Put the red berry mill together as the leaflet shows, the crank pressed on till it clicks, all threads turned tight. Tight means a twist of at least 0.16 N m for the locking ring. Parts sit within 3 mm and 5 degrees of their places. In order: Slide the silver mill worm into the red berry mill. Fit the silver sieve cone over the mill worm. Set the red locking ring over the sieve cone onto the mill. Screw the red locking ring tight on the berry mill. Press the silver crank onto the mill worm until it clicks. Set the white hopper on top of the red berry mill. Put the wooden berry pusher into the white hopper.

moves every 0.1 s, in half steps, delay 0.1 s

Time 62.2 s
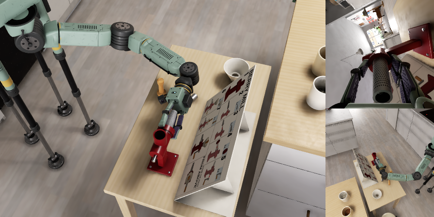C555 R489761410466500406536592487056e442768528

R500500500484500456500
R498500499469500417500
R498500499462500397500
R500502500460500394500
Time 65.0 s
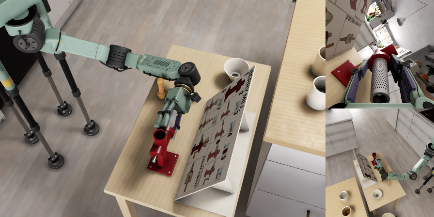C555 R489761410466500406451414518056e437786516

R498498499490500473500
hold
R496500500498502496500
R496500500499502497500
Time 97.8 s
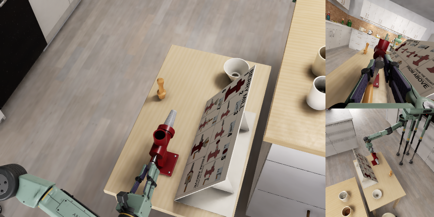C555 R475761372534502594588465469022e376737355

R508500526
R508500526
R509500524
R509500521
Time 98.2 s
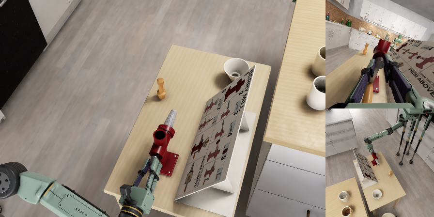C555 R477761377534502594588465469022e376738356

R505500515
R503502511
R498502499
R494502490
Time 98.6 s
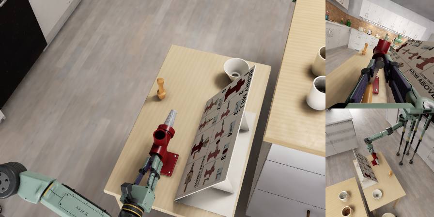C555 R477761378535502594588465468022e376738357

R494502490
hold
hold
R497502494499498502522
hold
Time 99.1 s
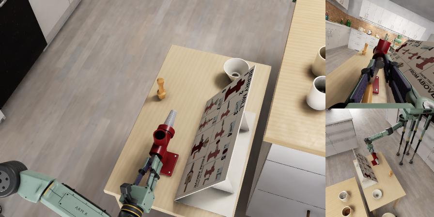C555 R477761378535501594588465468022e376737357

hold
hold
hold
hold
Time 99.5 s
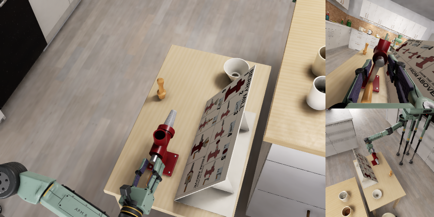C555 R476761377534502594588465468044e376738357

R495498488
R489498468
R485490445498502503500
R491474435493508512500
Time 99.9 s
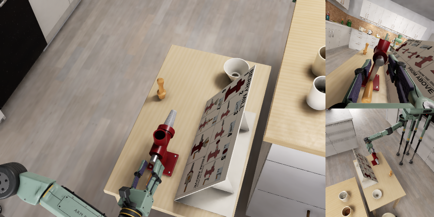C555 R475761374534502594588465468044e376737356

R501460434488514521500
R509452448486518524500
R517454459485520526500
R519456467485522526500
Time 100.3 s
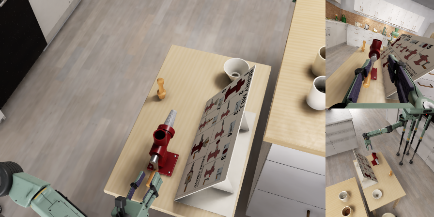C555 R475754361541513590589474463044e375730354

R520460470486522524510
R521462475487524523500
R522466478489526524522
R519472483490526522500
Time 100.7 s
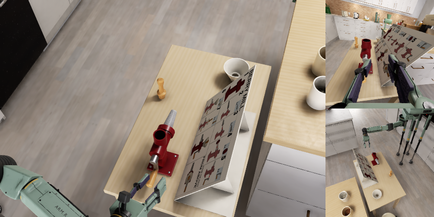C555 R479745355551530580586485451044e373722356

R521478484489528519533
R520484489489528519500
R518488492490526517537
R515492495493520512500
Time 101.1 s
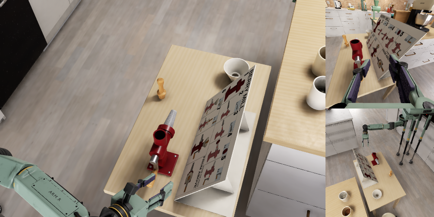C555 R484741352560544567577493436053e371717360

R509498496496514507500
R504500498
hold
hold
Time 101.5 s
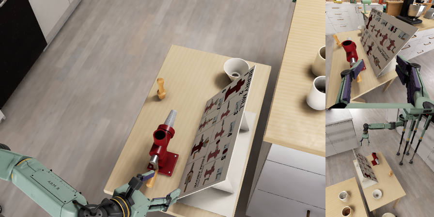C555 R486740351563550559570495429083e370716362

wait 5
B501501501
B503506505
R499502502 B507512511
B511518517
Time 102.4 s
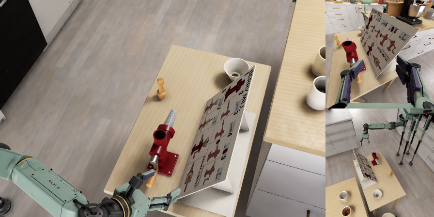C555 R486739352563550559570495429083e371716363

B515524523
B518530528
B520535532
B522538535
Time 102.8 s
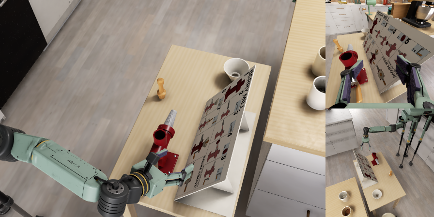C555 R497739372559550563575495434083e382716376

B524542538
B525543540
B526544541
B526545542
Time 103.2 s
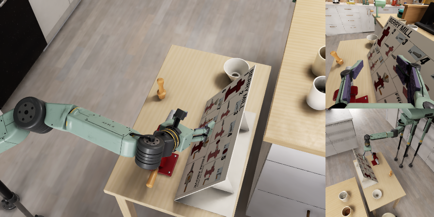C555 R514740407552550569581495442083e398716399

B525544540
B524543539
B523540537
B521536534
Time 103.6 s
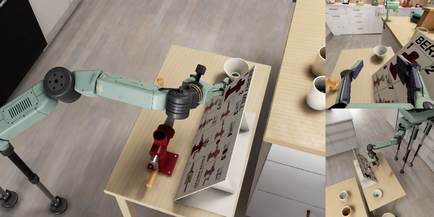C555 R528740448544550574587495452083e414716426

B519531529
B515526524
B512520519
B508514513
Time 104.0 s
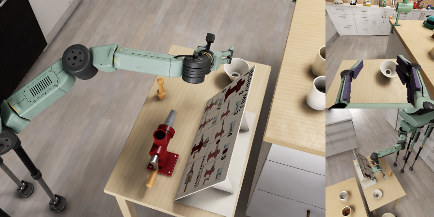C555 R535740479537550578591495460083e423716448

R499498497 B505507507
hold
hold
hold
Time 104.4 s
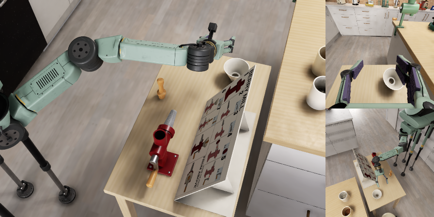C555 R536740488535550579592495462083e426716454

hold
hold
R501508494498508503500
R504516489496516507508
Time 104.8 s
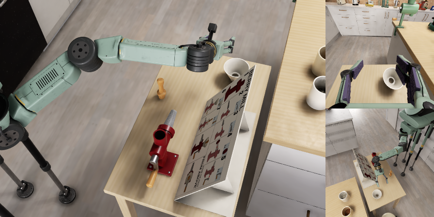C555 R536740488535550579592495462083e425716454

R508526486494524510500
R511534488491528511523
R517542491491532511500
R522546494492532509524
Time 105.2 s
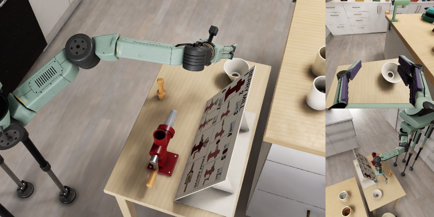C555 R538745485543555571586499449096e422716458

R525552493492534509500
R525556493492534509500
R524558491493534508500
R520556489494532506500
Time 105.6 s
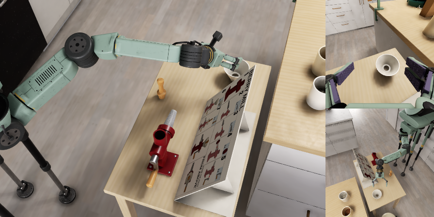C555 R543755484554562556571501430119e420721464

R515550486495528504500
R510538487496520502500
R506520490497510501500
R502508497498504499500
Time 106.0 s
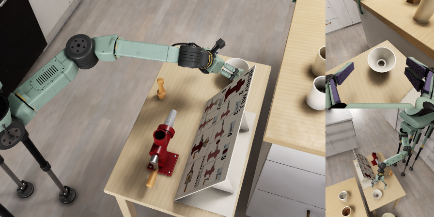C555 R546765482561566543557501418119e419727467

R500500500
hold
hold
hold
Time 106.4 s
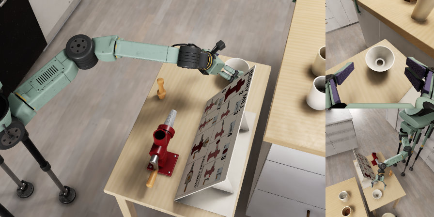C555 R546766481562566541555500417119e418727468

R511514509
R525528517
R533538519
R534532517
R528528516
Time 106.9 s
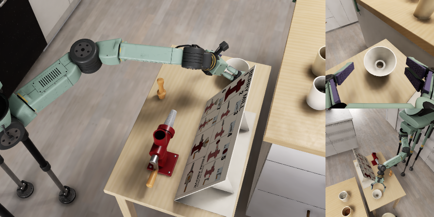C555 R550771484562566541555500417119e422731465

R523524516
R521524515
R521520512
R512514507
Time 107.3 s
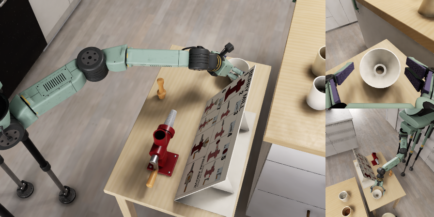C555 R555776487562566541555500417119e427736460

hold
hold
R499498502500500500475
hold
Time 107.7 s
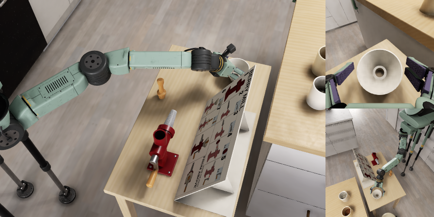C555 R557778488562566541555500417119e428737458

hold
hold
hold
hold
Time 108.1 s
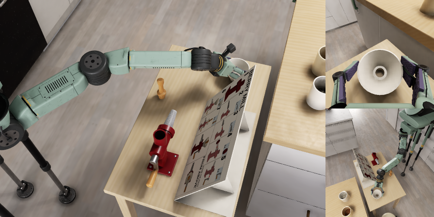C555 R557777488562566541555500417098e428737458

R500496500
R500478500
R500456500
R501438498
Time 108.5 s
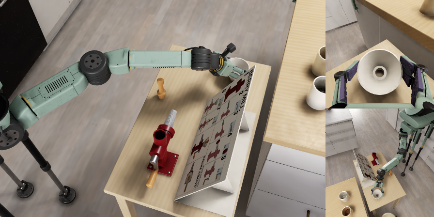C555 R557776488562566541555500417097e428737458

R501430498
R501436498
R500450500
R500474500
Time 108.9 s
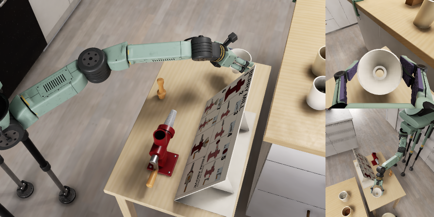C555 R557763488562566541555500417097e429731456

hold
R500500500
hold
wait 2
R483486486498510503500
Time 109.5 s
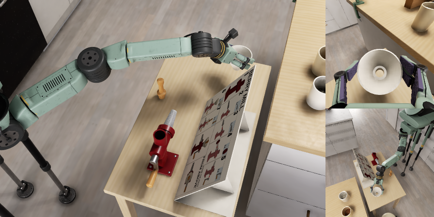C555 R557759488562566541555500417097e429730455

R463470467494518506500
R443454451492526509500
R434448434489532512500
R425446422489536512500
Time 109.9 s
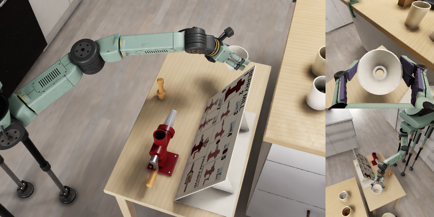C555 R551755482564569533546499411097e422725463

R424450419490536510500
R424452416491534508500
R425456415491534508500
R426460413492532507500
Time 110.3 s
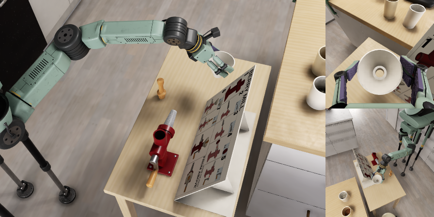C555 R536744466565575512524495403097e409719473

R426462409493532505500
R427466407495530501500
R429468408496530500500
R426470404497530498500
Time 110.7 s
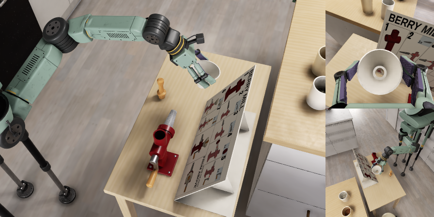C555 R521736448564577495503492400097e400716479

R427474407497528498500
R427478402498526496500
R430480402500526493500
R430482402501526491500
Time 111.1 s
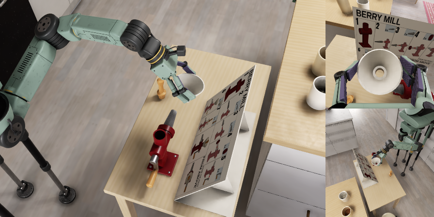C555 R507731429564575482483491402097e394715482

R429484399502526489500
R432486403503526488500
R434490406505524487500
R447494423504518489500
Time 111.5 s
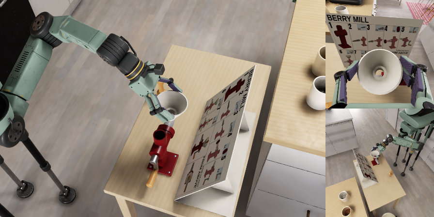C555 R493728408566570472465495406097e390715483

R459498439503514490500
R478500466501508494500
hold
R500498500500502500500
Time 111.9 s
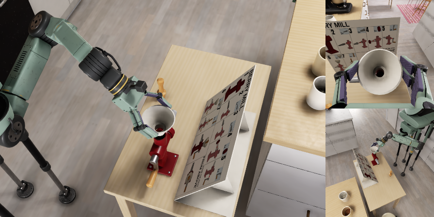C555 R484727396567566468456500410097e389713483

hold
hold
hold
hold
R501510498
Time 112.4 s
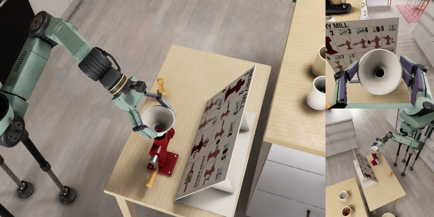C555 R484727396567566467456501410097e389714483

R502520497499500502500
R500526496
R501526498
R500526500
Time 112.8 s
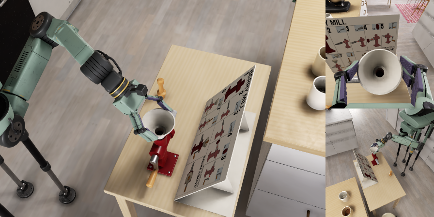C555 R485731395567567467455500410097e390715484

R499524502
R499514502
R500506500
hold
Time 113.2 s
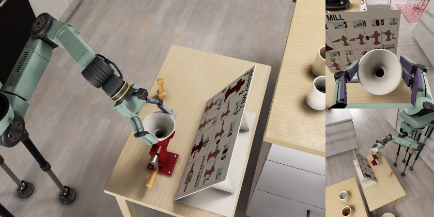C555 R485734395567567467456500410097e389717484

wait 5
R501502498500500500520
hold
hold
hold
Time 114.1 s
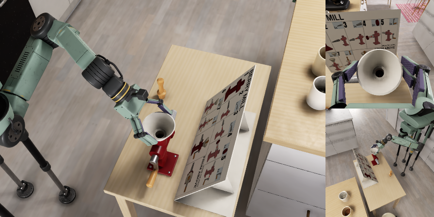C555 R485735395567567467456500410105e390717484

hold
hold
R490490506
R474474513
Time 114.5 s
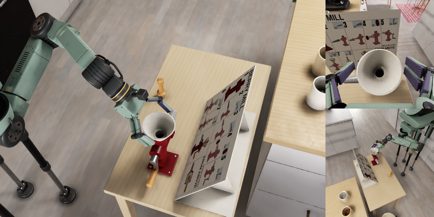C555 R485735395567567467456500410117e390717484

R456460528500498500500
R445454542499494502500
R444464565499484506500
R451486585498476511500
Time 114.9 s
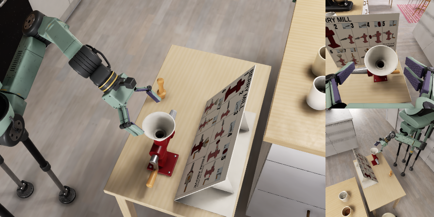C555 R475727402567567468458499409117e382716487

R463514596497468512481
R477534600498466511500
R488546597499466509464
R497554597500466507500
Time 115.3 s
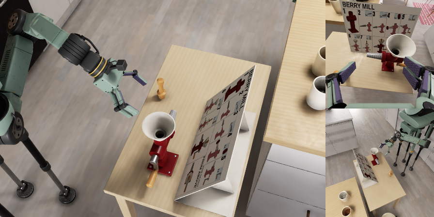C555 R468730421568571482479496402110e367716491

R503558590500468504460
R508562590502468504466
R511564589503468502469
R512566588503468502500
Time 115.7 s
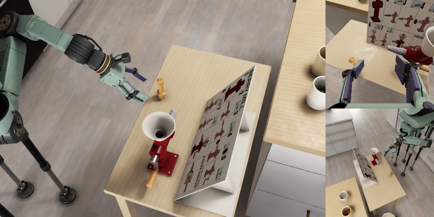C555 R469742440568573498502496400075e357719493

R513564586504468500500
R511558585505468499500
R509552577505470499500
R506538561505476499500
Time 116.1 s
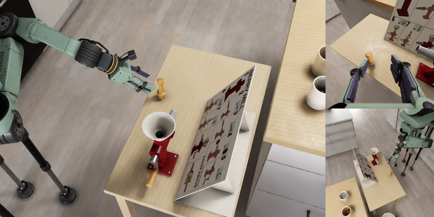C555 R471755457567573515524498403058e353722493

R503522539504484498500
R502508517
R500502504
hold
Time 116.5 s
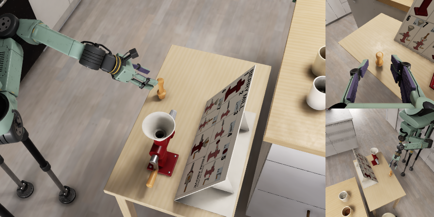C555 R471759464566572522533499406058e352723494

hold
R518518506502500501500
R533536510
R541544512
R537540512
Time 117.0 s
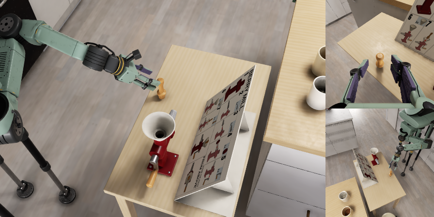C555 R475762465565572523533500406058e355724494

R531534511500500500500
R526528508
R516518505
hold
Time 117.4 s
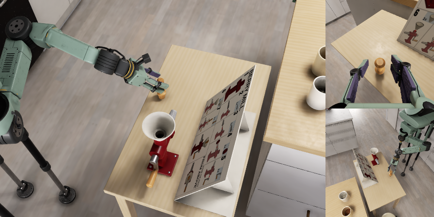C555 R481770468565572523533500406058e361728495

hold
R500498500500500500460
R500500500500500500460
R500500500500500500460
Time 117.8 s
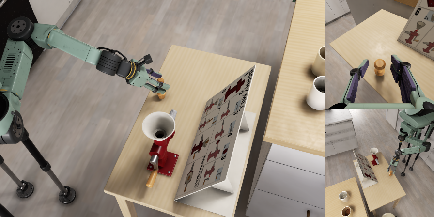C555 R482771468565572523533500406057e361729495

R500500500500500500460
R500500500500500500460
R500500500500500500465
hold
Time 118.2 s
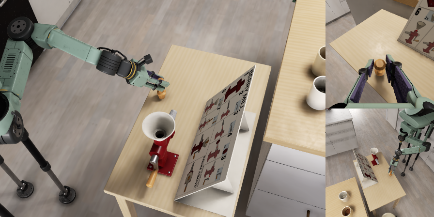C555 R482771468565572523533500406026e362729495

hold
hold
hold
R500496500
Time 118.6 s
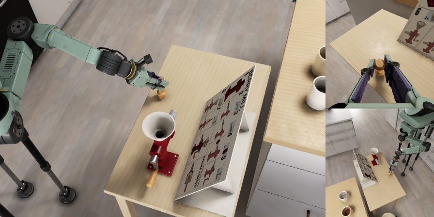C555 R482771468565572523533500406023e361729495

R501482498
R500462500
R500446500
R500436500
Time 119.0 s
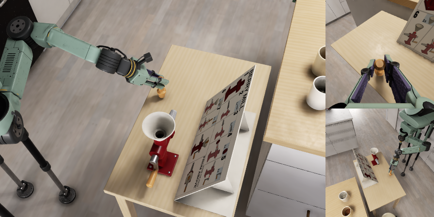C555 R482767468565572523533500406023e362727494

R500444500
R500456500
R500476500
hold
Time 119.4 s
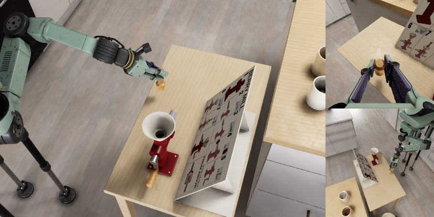C555 R482756468565572523533500406023e361722493

hold
hold
R504486477499508497500
R508468454500516496500
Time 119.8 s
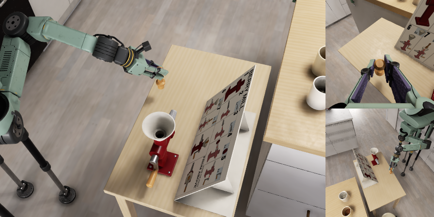C555 R482755468565572523533500405023e361721493

R509444436500522493500
R509428429500526493500
R507416428500528493500e513474489
R507410428502528492500
